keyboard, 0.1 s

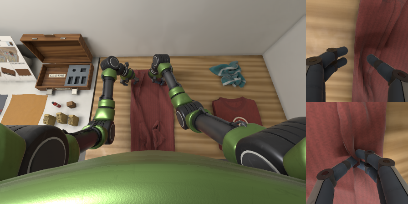R 54 851 489, 34 94 0, 94 -34 0, 0, tips 0 -7 146, 12 6 148, -12 4 147. L -150 816 465, 0 100 9, 100 0 0, 36, tips 0 27 146, 12 -26 147, -12 -26 146. Base. Head 0 68. Camera 886, 0 93 37, 100 0 0

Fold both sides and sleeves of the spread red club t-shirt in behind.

R> a1 l1
